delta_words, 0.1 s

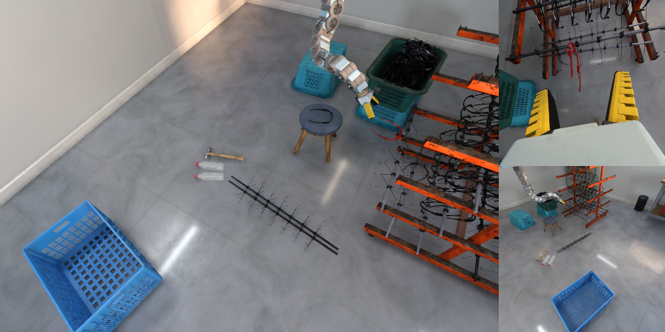R 645 1115 1121, 60 73 -32, -43 -4 -90, 92. Base. Camera 1679, -5 82 57, 100 6 0

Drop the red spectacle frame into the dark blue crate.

R right 37 down 3 near 2 tipnear 1 cw 2 tipright 5
